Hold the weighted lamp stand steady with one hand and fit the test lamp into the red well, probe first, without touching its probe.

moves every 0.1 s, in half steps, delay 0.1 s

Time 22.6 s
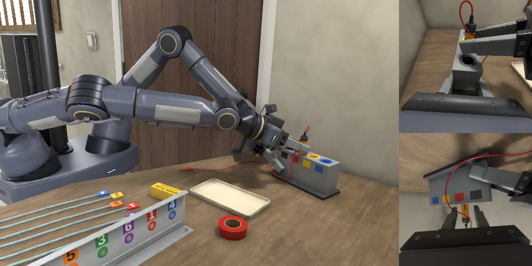C517 R570565442591539515484500599042e439532426 L565583449548550428417500444048e480501507

hold
R493494500 L496498499500500500532
R487490498
R476484495
R463478493
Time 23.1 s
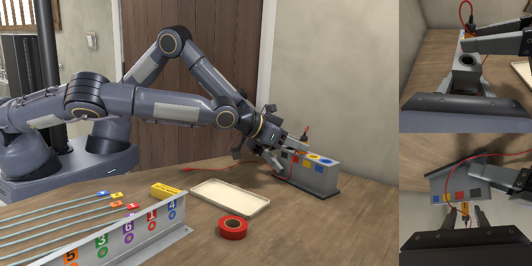C517 R569564442591539515484500599041e438530425 L564583449548550428417500444063e480501507

R447466488 L497494500
R432458484 L496488502
R423454480 L492474507501498498500
R422456477 L486458512500492500500
R434464481 L478444519500484500500e458456513
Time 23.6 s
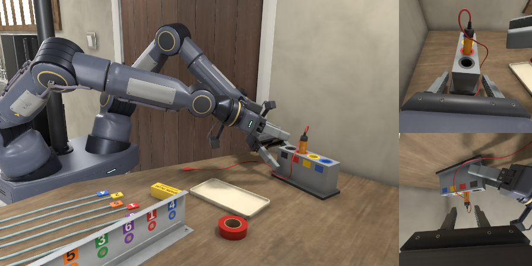C517 R553554438591539515484500599041e426513419 L564580449549550429418501443080e479499508

R452474487 L465436527500474500500e438444516
R475486494 L452442531500472500500e428442516
R490492497 L442450534500472500500
R496498499 L446462532502478501500
L457476525502488501500
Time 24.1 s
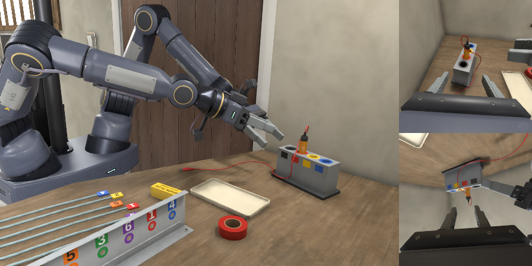C517 R545550435591539515484500599041e417505415 L553565457564550441432500426080e463485513

L474488515500494500500
R499498502 L488496506
hold
L499498502
hold
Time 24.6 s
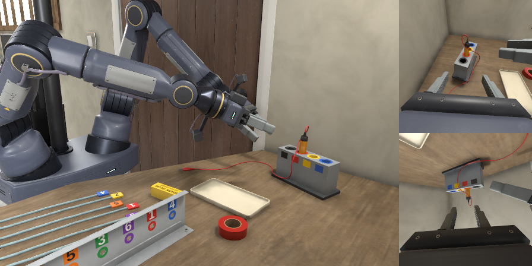C517 R545550435591539515484500599041e417505415 L548563460566550444435500424080e455481514

hold
hold
hold
hold
hold
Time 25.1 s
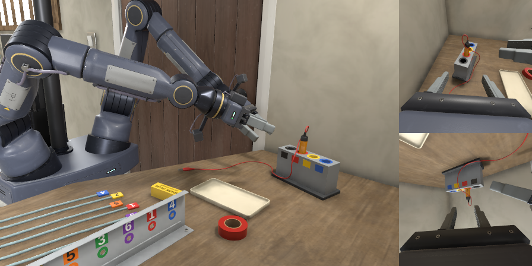C517 R545550435591539515484500599041e417505415 L548563460566550444435500424080e455481514

done
